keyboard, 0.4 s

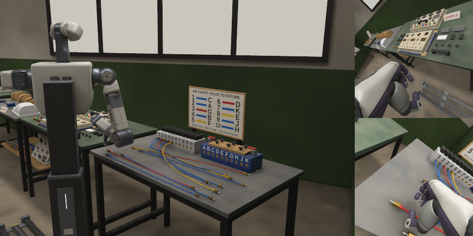R -445 674 2105, -7 99 8, 72 -1 69, 16, tips 17 25 106, 17 69 108, 6 43 74, -10 40 66, -21 39 59. L -925 411 2175, 0 100 0, 15 0 -99, 15, tips 17 -25 106, 17 -68 107, 6 -44 74, -10 -40 66, -21 -39 60. Base. Camera 728, 0 22 97, 100 0 0

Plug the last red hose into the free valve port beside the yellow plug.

R> a16 f37 w16
